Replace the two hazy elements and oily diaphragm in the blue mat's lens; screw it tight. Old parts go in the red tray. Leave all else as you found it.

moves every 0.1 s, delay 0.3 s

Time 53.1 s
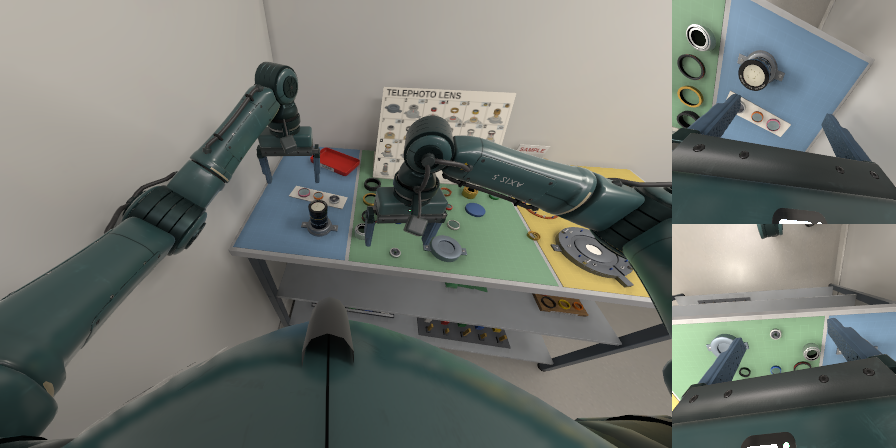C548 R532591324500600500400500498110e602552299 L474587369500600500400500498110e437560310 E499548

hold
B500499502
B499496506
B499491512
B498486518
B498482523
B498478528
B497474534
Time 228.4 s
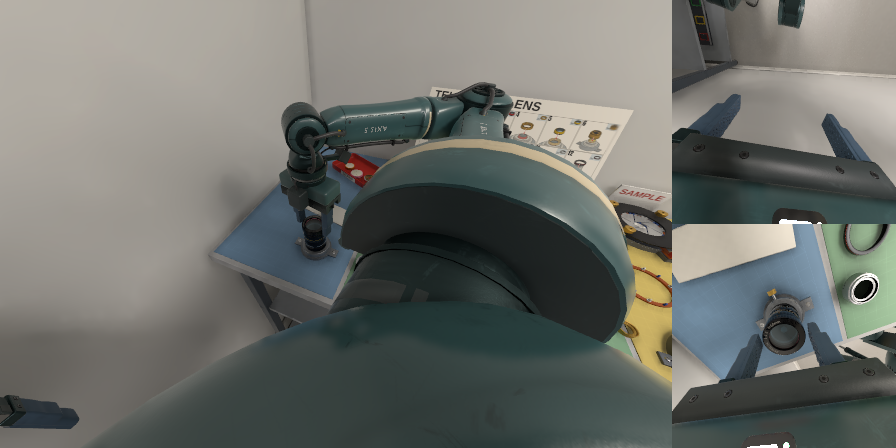C547 R487592335499600500588501452061e561539349 L411589241499600500446500416110e388548171 E442547

R500500500500440500500
R500500500500440500500
R500500500500440500500
R500499500500441500500
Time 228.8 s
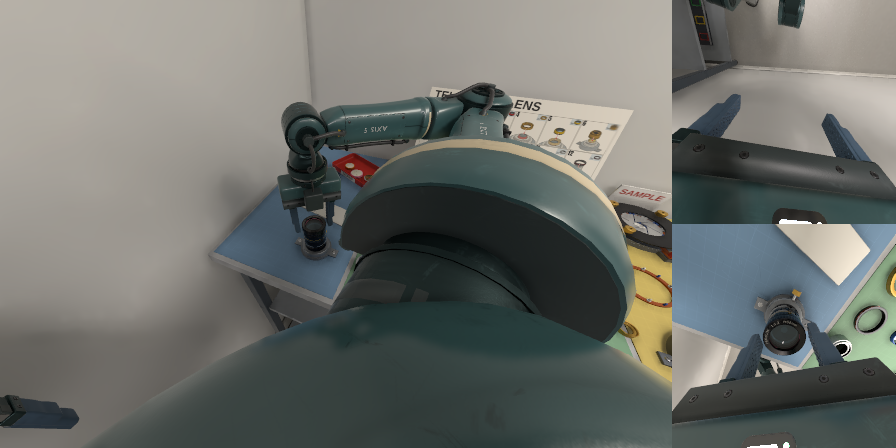C547 R487592335499600500593500538061e561540349 L411589241499600500446500416110e388548171 E442547

R500499500500440500500
R500500500500440500500
R500500500499440500500
R500500500499440500500
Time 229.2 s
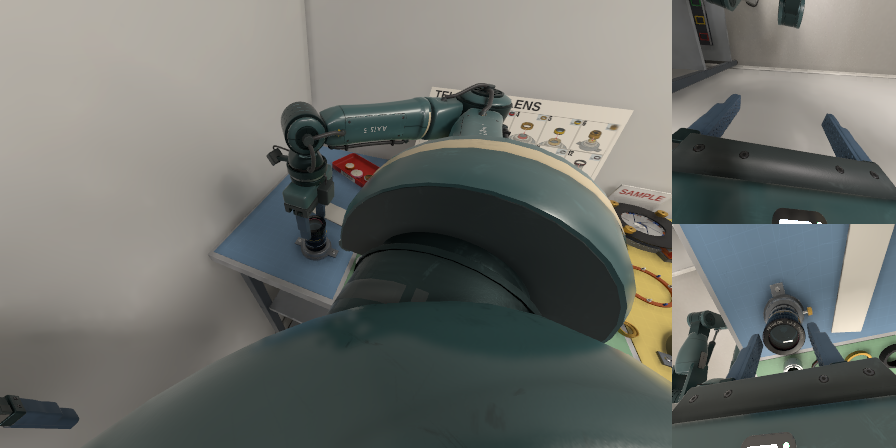C547 R487591335500600500530500596061e561540349 L411589241499600500446500416110e388548171 E442547

R500500500500440500500
R500500500500441500500
R500500500500440500500
R500500500500444500460
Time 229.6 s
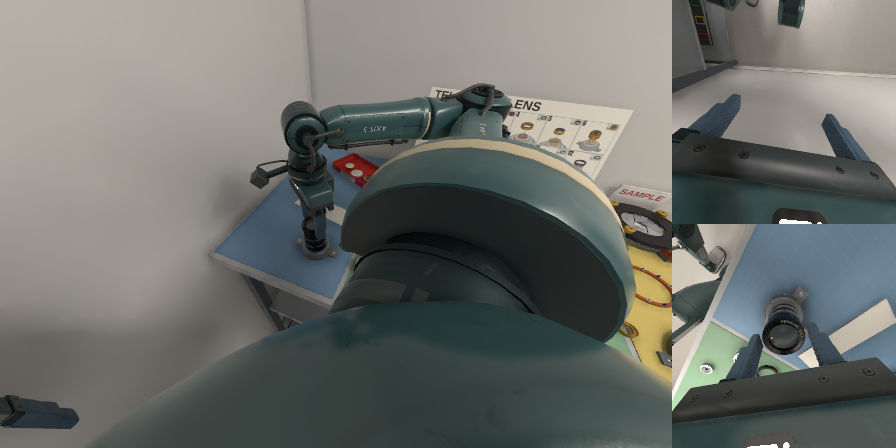C547 R487591335500600500444500583061e561540349 L411589241499600500446500416110e388548171 E442547

R500500500500467500460
R500500500500494500460
R500500500500525500490
R500500500500548500490
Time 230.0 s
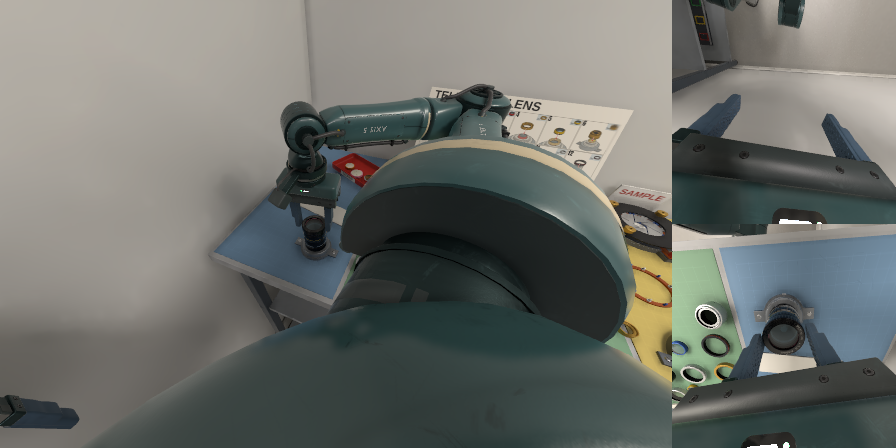C547 R487591335500600500401500517054e561540350 L411589241499600500446500416110e388548171 E442547

R500500500500558500490
R500500500500559500500
R500500500500559500500
R500500500500559500500
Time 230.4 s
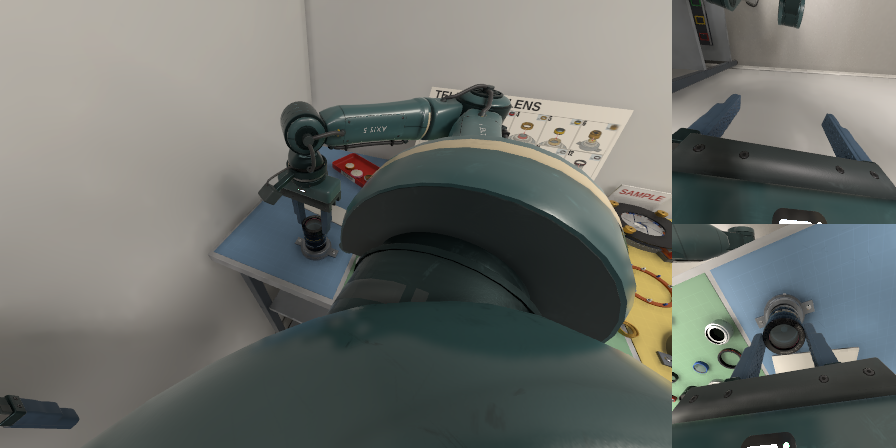C547 R487591335500600500418500557053e561540349 L411589241499600500446500416110e388548171 E442547

R500500500500559500500
R500500500500560500500
R500500500500560500500
R500500500500559499500
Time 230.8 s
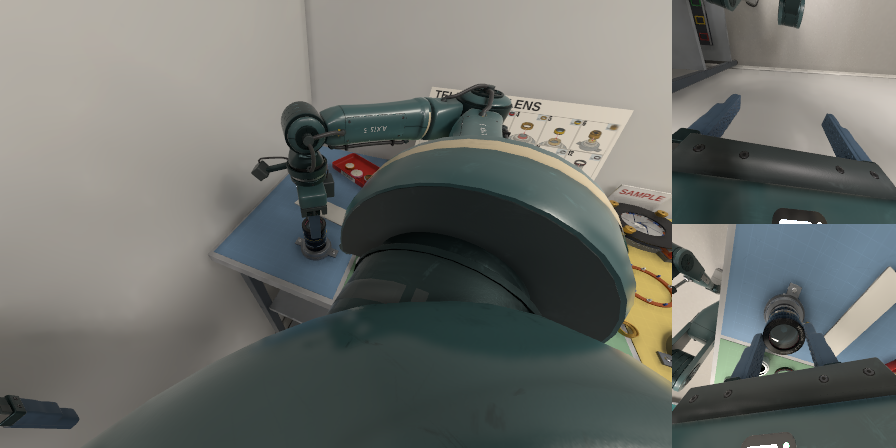C547 R487591335500600500491500600053e561540349 L411589241499600500446500416110e388548171 E442547

R500500500500559499500
R500500500501560500500
R500500500501559500500
R500500500500559499500
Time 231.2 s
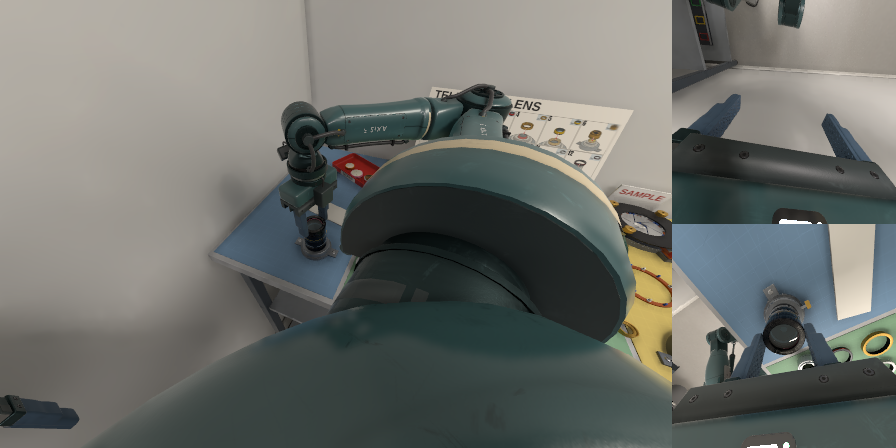C547 R487591335500600499571501571053e561540349 L411589241499600500446500416110e388548171 E442547

R500500500500559499500
R500500500500560499500
R500500500500560499500
R500500500500555499500
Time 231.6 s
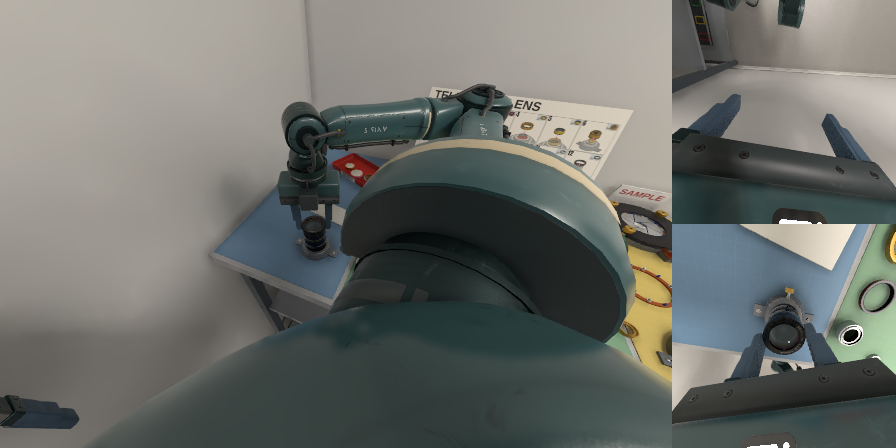C547 R487591335499600500600501491053e561540349 L411589241499600500446500416110e388548171 E442547

R500500500500535499500
hold
hold
hold
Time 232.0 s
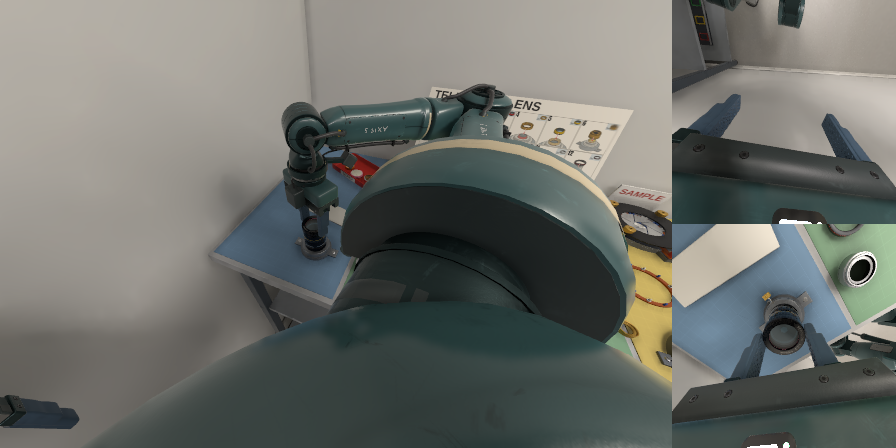C547 R487591335499600500562500421053e561540349 L411589241499600500446500416110e388548171 E442547

R500500500500476500510
R500500500499451500508
R500500500499441500500
R500500500500441500500
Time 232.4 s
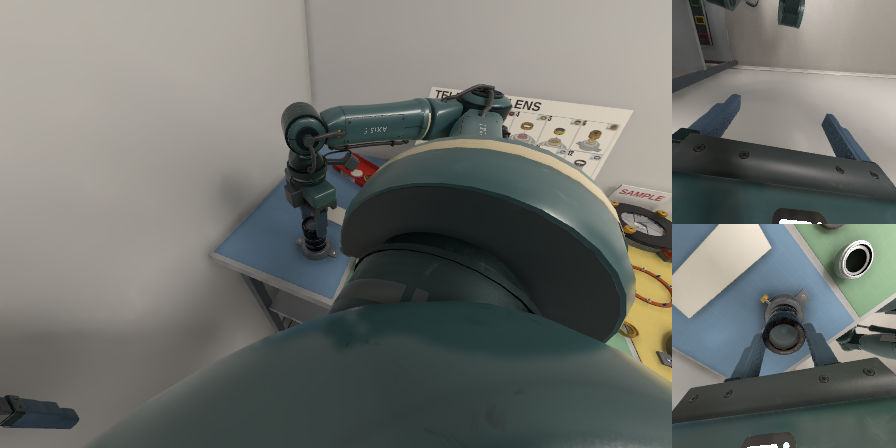C547 R487592335500600500561500421054e561540349 L411589241499600500446500416110e388548171 E442547

R500500500500440500500
R500500500500440500500
R500500500500440500500
R500500500500440500500
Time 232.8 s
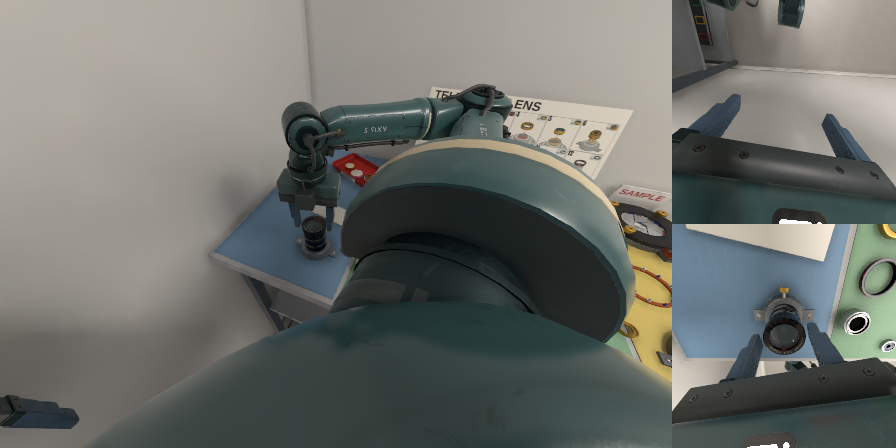C547 R487591335499600500600500494061e561540349 L411589241499600500446500416110e388548171 E442547

R500500500500440500500
R500500500500440500500
R500500500500440500500
R500500500499440500500
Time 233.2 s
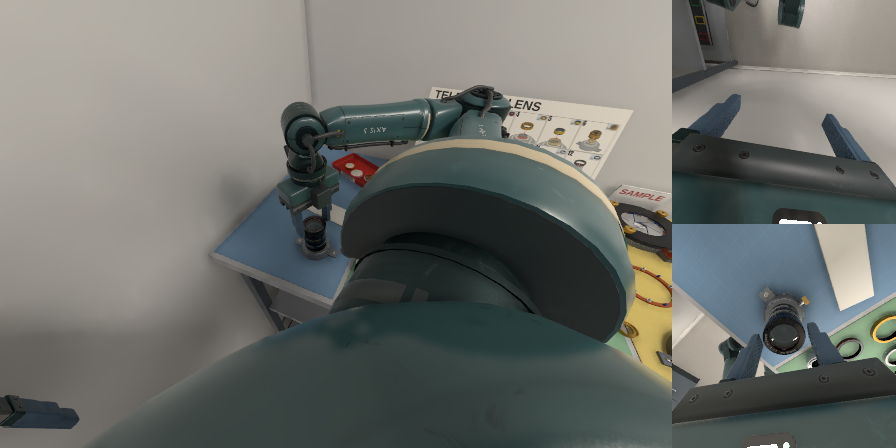C547 R487591335500600500567500574061e561541349 L411589241499600500446500416110e388548171 E442547

R500500500499441500500
R500500500500440500500
R500500500500440501500
R500500500500440500500
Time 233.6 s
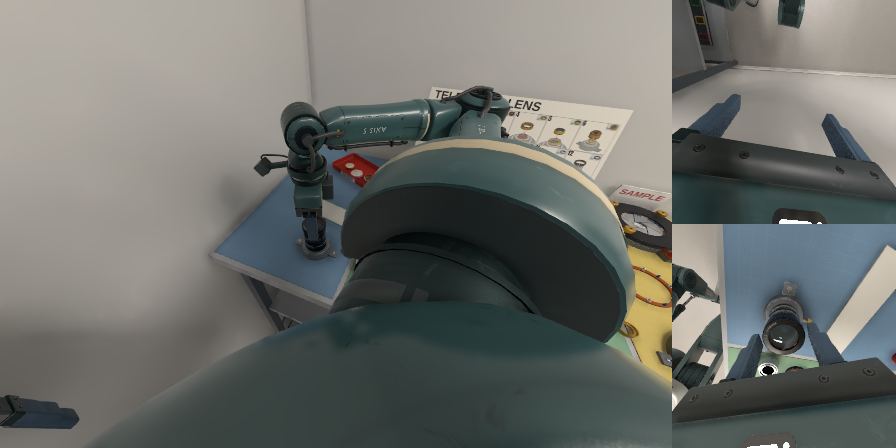C547 R487591335500600500485500599061e561541350 L411589241499600500446500416110e388548171 E442547

R500500500500440500500
R500500500499445500460
R500500500499467500460
R500500500500494500460
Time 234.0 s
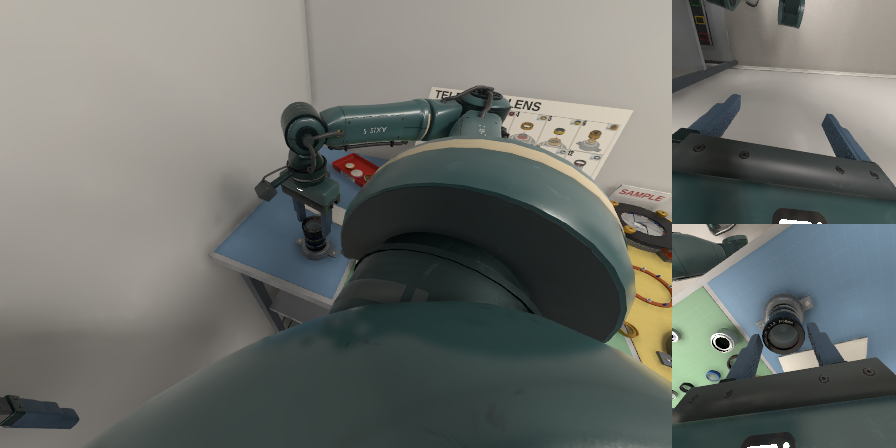C547 R487591335500600500414500551061e561541349 L411589241499600500446500416110e388548171 E442547

R500500500500524500490
R500500500500547500490
R500500500501557500490
R500500500501558500500
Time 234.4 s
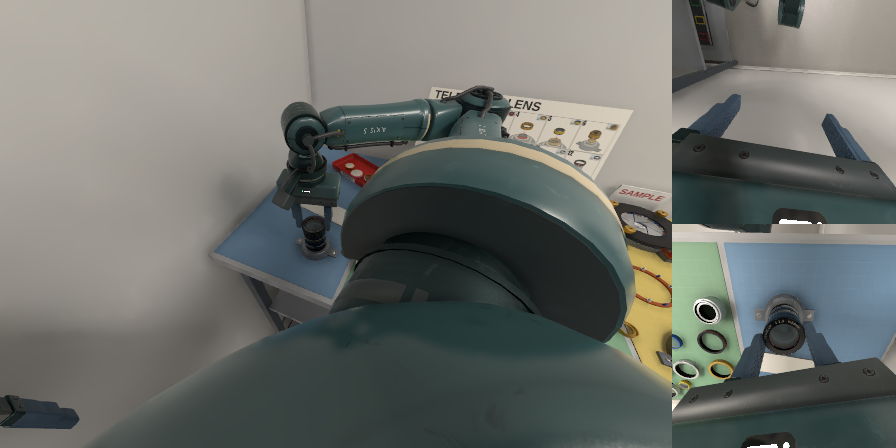C547 R487591335500600500402500520053e561541349 L411589241499600500446500416110e388548171 E442547

R500500500500558500500
R500500500500558500500
R500500500500558500500
R500500500500558500500
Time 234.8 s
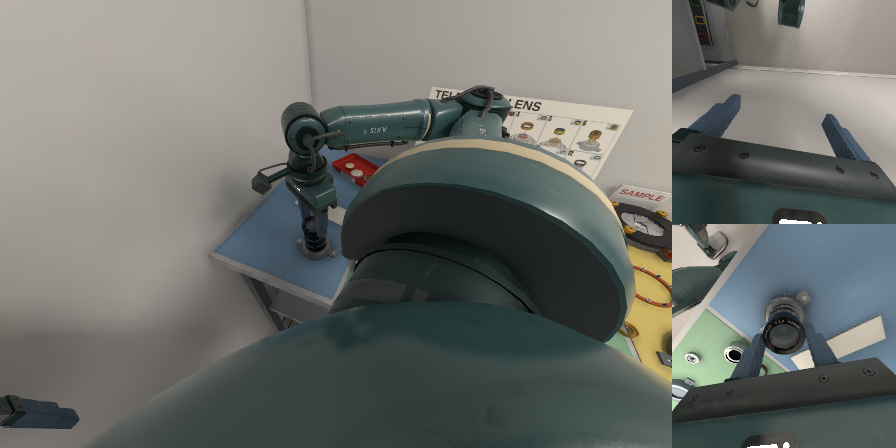C547 R487592335500600500448500585053e561541349 L411589241499600500446500416110e388548171 E442547

R500500500500558499500
R500500500500558499500
R500500500501558499500
R500500500501558500500
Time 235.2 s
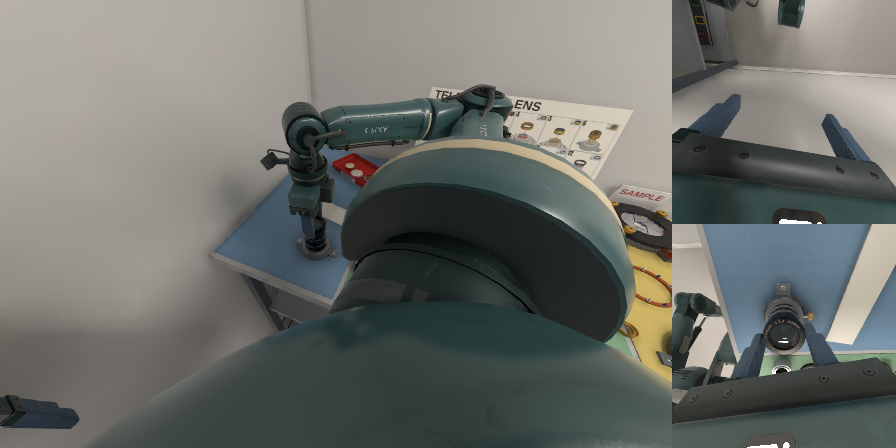C547 R487592335499600500531501595053e562540349 L411589241499600500446500416110e388548171 E442547

R500500500500558500500
R500500500500557499500
R500500500500552499500
R500500500500546499500
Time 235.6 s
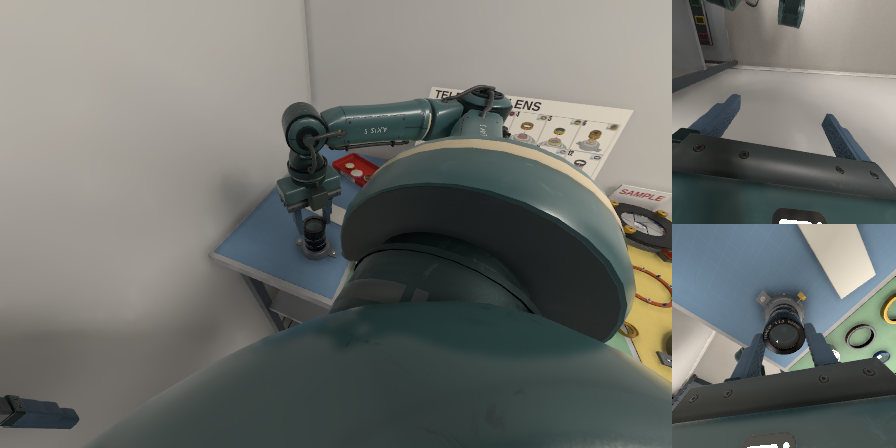C547 R487592335499600500592501539053e561540349 L411589241499600500446500416110e388548171 E442547

R500500500500544499500
R500500500500543499500
R500500500500544499500
R500500500500542500500
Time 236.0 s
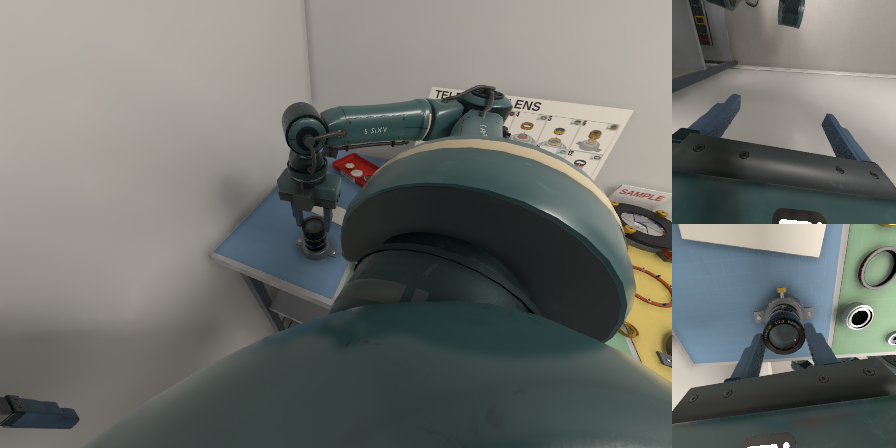C547 R487592335499600500595501468053e561540349 L411589241499600500446500416110e388548171 E442547

R500500501500528500500
hold
hold
hold
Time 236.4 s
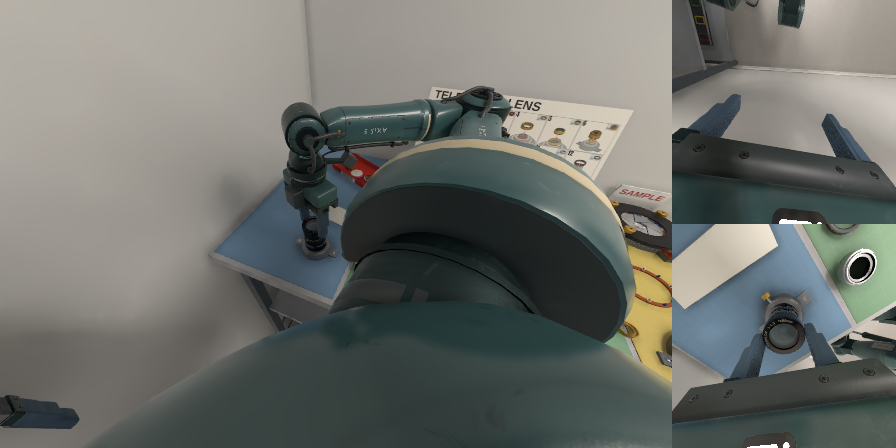C547 R487592335499600500562500422054e561541349 L411589241499600500446500416110e388548171 E442547

R500500500500502500510
R500500500500502500509
hold
hold
R500499500
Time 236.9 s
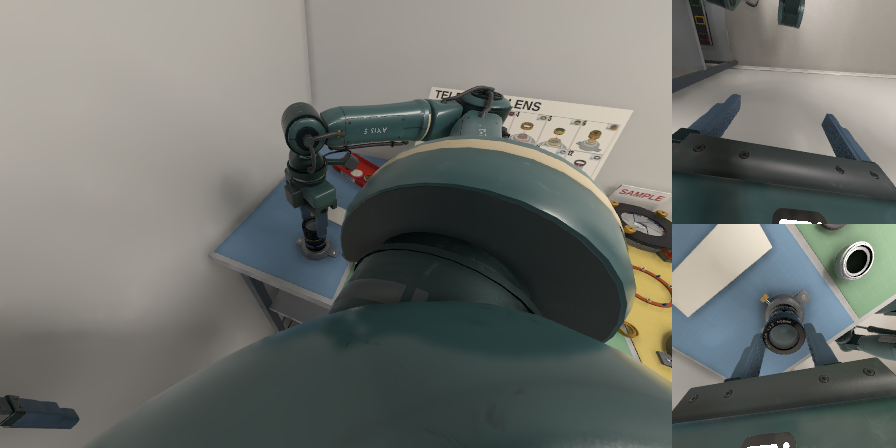C547 R487592335499600500559500419056e561541349 L411589241499600500446500416110e388548171 E442547

R500497500
R500494500
R500491500
R500479500500500500518
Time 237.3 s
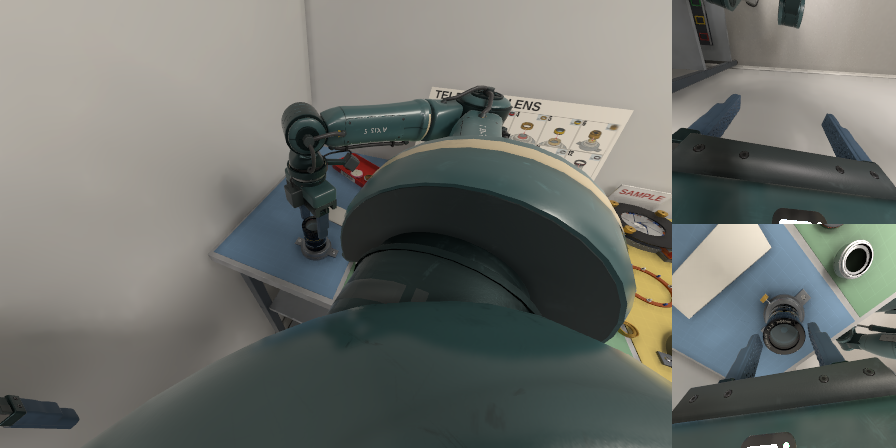C547 R487592335500600500558500418062e561541349 L411589241499600500446500416110e388548171 E442547

R499462500e492500505
R499450500
R499446501
R500459501e481505508
